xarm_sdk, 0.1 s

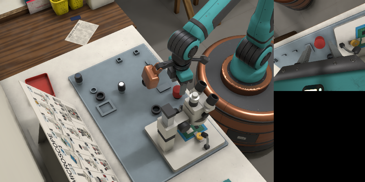R 604 101 77, 0 0 -100, 17 98 0, 59. Camera 1164 743 1183, -30 -51 -80, -85 53 -2
arm.set_servo_cartesian([603.7, 101.2, 76.5, 180.0, -0.1, 170.0])
arm.set_gripper_position(455)

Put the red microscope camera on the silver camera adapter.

arm.set_servo_cartesian([602.8, 102.4, 59.9, 180.0, -0.1, 170.0])
arm.set_gripper_position(405)
